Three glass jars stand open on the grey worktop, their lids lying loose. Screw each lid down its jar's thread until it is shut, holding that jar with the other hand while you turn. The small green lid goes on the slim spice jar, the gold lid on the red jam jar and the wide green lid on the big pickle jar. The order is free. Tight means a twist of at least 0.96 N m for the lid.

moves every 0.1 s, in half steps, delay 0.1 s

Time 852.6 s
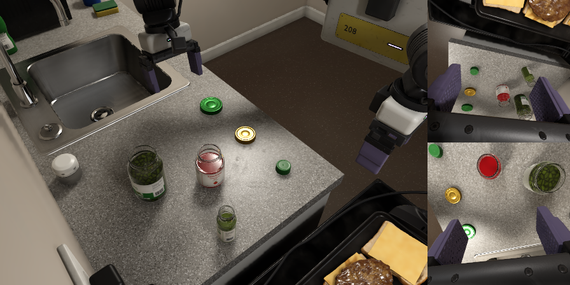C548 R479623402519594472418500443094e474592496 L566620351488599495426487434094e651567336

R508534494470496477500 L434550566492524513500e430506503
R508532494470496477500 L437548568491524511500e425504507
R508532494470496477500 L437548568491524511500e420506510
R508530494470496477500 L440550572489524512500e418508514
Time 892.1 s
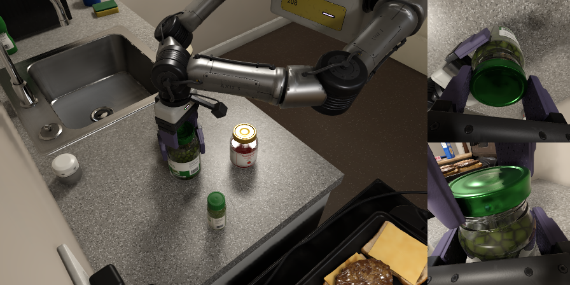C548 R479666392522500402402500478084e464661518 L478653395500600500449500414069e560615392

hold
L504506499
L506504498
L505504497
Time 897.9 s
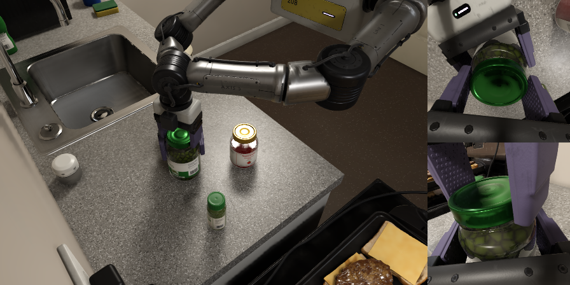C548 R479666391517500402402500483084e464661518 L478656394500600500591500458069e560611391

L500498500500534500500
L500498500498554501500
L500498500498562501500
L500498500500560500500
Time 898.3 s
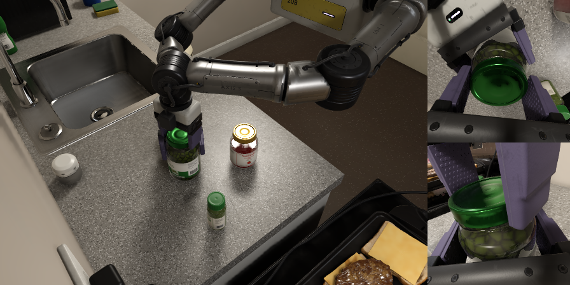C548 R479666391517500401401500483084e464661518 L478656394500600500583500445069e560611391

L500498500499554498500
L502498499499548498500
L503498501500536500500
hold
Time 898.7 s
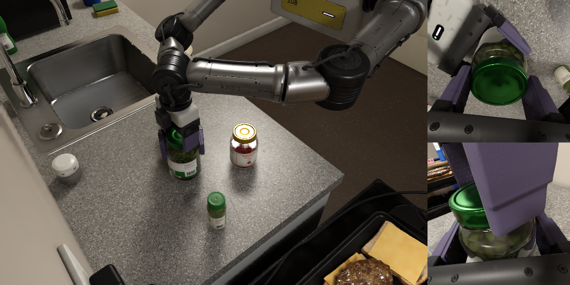C548 R479666392517500401401500483083e464661518 L478656394500600500562500422069e560611391

hold
hold
R501500494500494500490 L499498506500508500522
hold
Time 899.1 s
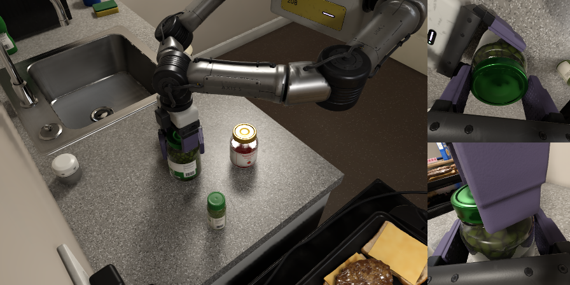C548 R479666392519500402402500481081e464661519 L479656394500600500558500418069e560611391

hold
hold
R501500497500498500500
hold
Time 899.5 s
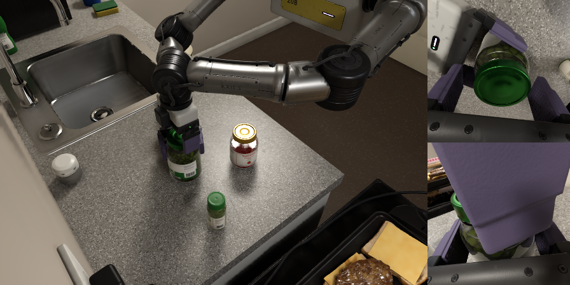C548 R479666392522500402402500478081e464661518 L478656394500600500555500417091e560611391

hold
hold
R502500499500500500513 L500482500500496500503
L502462499500492500500e501470497
L502442499497482507500e508462490
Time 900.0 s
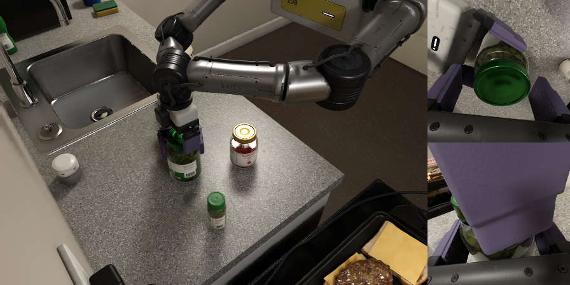C548 R479666392522500402402500478081e464661518 L478654394500600500556500417091e560610391

L506432501496470512500
L512426504493464519500
R501498502 L517424508492464524500
R493496522 L524426510493464529500
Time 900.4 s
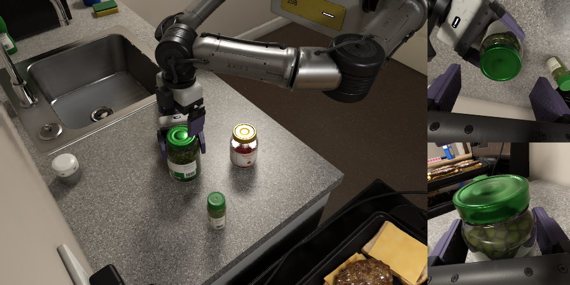C548 R480666392522500402402500478090e464661518 L480640395491600496571503429094e564603387

R486492548 L526428514495464532500
R481490575 L526436514497468528500
R480486593 L522444512500472522500
R479484598 L517456508501478516500e527474489
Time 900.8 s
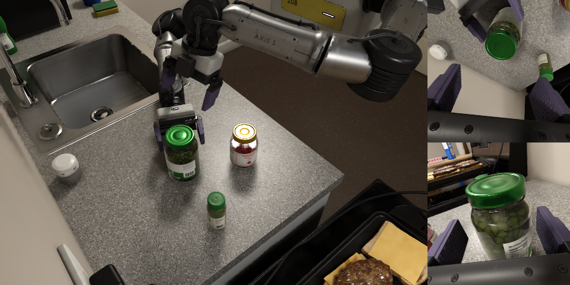C548 R477665401522500402402500478094e460660527 L485625397472595487584518449094e575597381

R480486595 L512466507502484511500e516478494
R485488575 L507484503
R490492550
R496496522 L500500500
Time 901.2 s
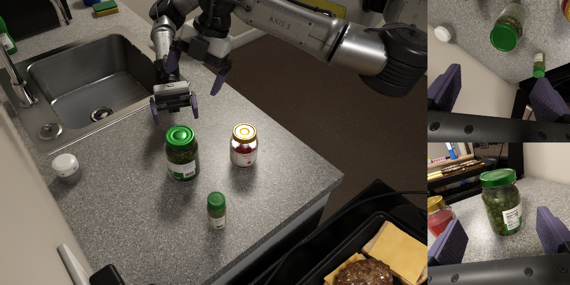C548 R473661420521500402402500479094e456657547 L488618399466593484588526460094e579593380

R499498506
hold
hold
hold
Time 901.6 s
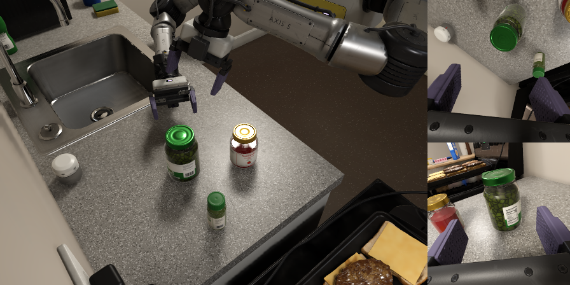C548 R472661423522500402402500478094e456657550 L488618399466593484588525460094e579593380

hold
hold
hold
hold
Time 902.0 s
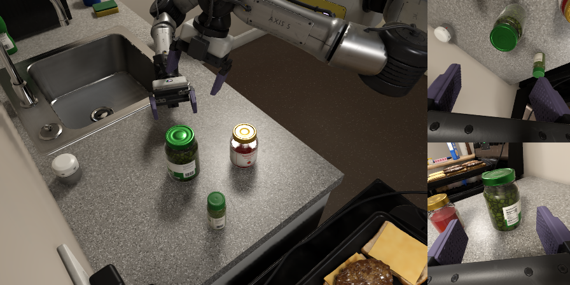C548 R472661423522500402402500478094e456657550 L488618399466593484588525460094e579593380

hold
hold
hold
hold
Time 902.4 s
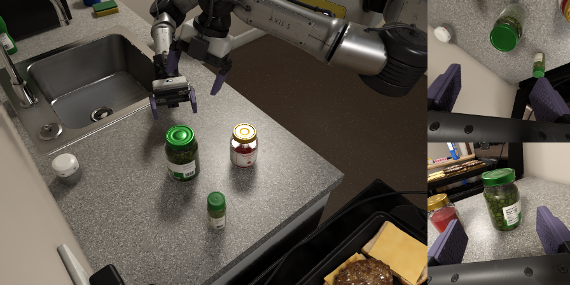C548 R472661423522500402402500478094e456657550 L488618399466593484588525460094e579593380

done
